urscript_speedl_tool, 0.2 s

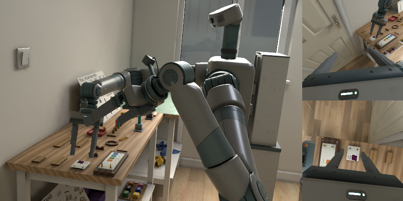R -246 511 1225, -5 95 -31, -98 1 19, 70. L -109 261 882, -69 59 40, 59 15 79, 128. Base. Camera 1349, 1 22 98, 100 -7 0

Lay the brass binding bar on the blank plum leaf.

speedl(in_tool([-0.002, 0.005, 0.020, 0.00, 0.00, 0.00]), a=5) # right
rq_move(115) # right
speedl(in_tool([0.000, 0.000, 0.000, 0.00, 0.00, 0.00]), a=5) # left
rq_move(0) # left
set_base([0.000, 0.000, 0.00])
